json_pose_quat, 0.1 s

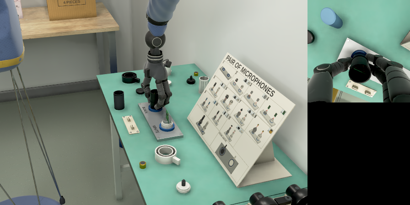R 637 -170 846, 0 0 -100, 33 -94 0, 34, tips 0 -28 176, 15 28 178, -15 29 178. Base. Camera 138 -1417 1576, 32 82 -48, 93 -37 0
{"arm": {"position": [0.637, -0.170, 0.846], "rotation": [0.002, -0.986, -0.167, 0.002], "gripper": 0.034, "thumb": [0.000, -0.028, 0.176], "index": [0.015, 0.028, 0.178], "middle": [-0.015, 0.029, 0.178]}, "base": [0.000, 0.000, 0.000]}

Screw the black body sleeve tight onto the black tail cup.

{"arm": {"position": [0.638, -0.171, 0.846], "rotation": [0.003, -1.000, 0.007, 0.002], "gripper": 0.019, "thumb": [0.000, -0.020, 0.174], "index": [0.015, 0.021, 0.176], "middle": [-0.015, 0.023, 0.176]}}
